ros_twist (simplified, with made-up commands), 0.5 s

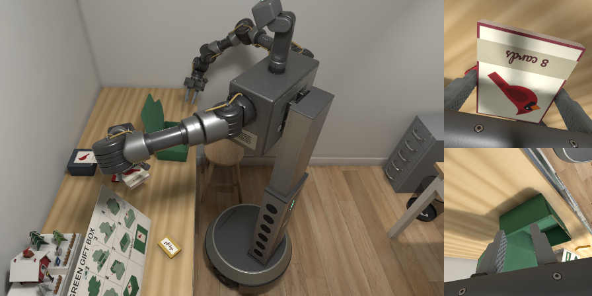R 591 -106 951, -10 57 -82, -99 -17 0, 35. L 448 435 919, 21 -1 -98, 10 100 1, 107. Base. Camera -368 899 1976, 41 -58 -71, -78 -62 5

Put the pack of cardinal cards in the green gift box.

right_twist: {linear: {x: 0.000, y: 0.000, z: 0.000}, angular: {x: 0.00, y: 0.00, z: 0.00}}
right_gripper: {position: 0.035}
left_twist: {linear: {x: -0.174, y: -0.219, z: 0.000}, angular: {x: 0.00, y: 0.01, z: -0.83}}
left_gripper: {position: 0.105}
cmd_vel: {linear: {x: 0.000, y: 0.000}, angular: {z: 0.000}}
